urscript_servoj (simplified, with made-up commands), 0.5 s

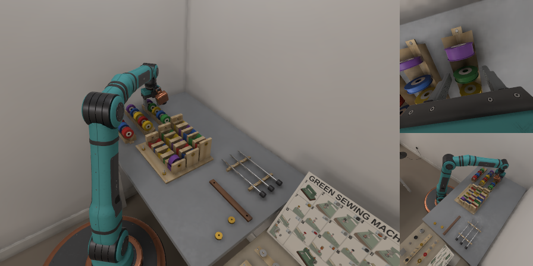R joints -68 14 89 0 77 136, 332 681 53, 0 0 -100, 92 39 0, 72. Camera 246 -585 811, 24 76 -61, 96 -26 6
servoj([-1.1926, 0.2384, 1.5553, -0.0040, 1.3431, 2.3686])
rq_move(88)

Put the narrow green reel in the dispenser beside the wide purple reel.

servoj([-1.1929, 0.2389, 1.5567, -0.0037, 1.3425, 2.3686])
rq_move(140)
